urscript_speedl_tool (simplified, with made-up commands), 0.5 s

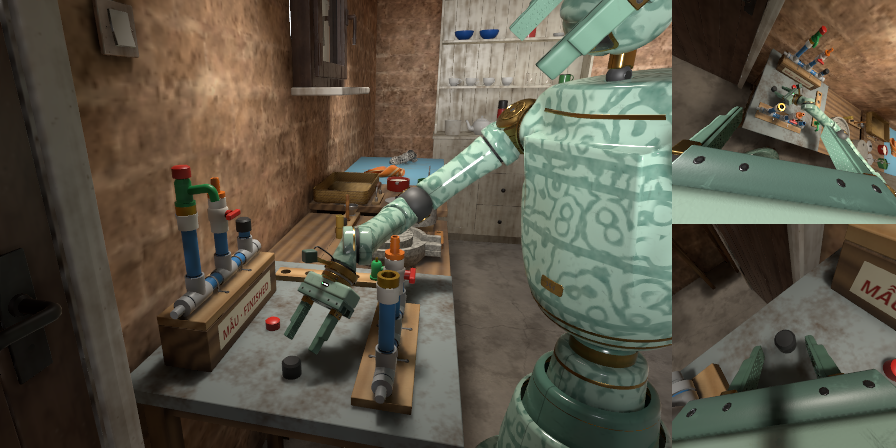R -66 443 666, -50 69 -52, -72 -1 69, 58. L 200 -43 445, -57 73 37, 12 -36 92, 110. Base. Camera 1242, 0 31 95, 100 1 0

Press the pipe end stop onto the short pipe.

right: speedl(in_tool([-0.015, 0.000, 0.060, 0.03, 0.02, -0.01]), a=5)
right: rq_move(121)
left: speedl(in_tool([0.000, 0.000, 0.000, 0.00, 0.00, 0.00]), a=5)
left: rq_move(0)
set_base([0.000, 0.000, 0.000])
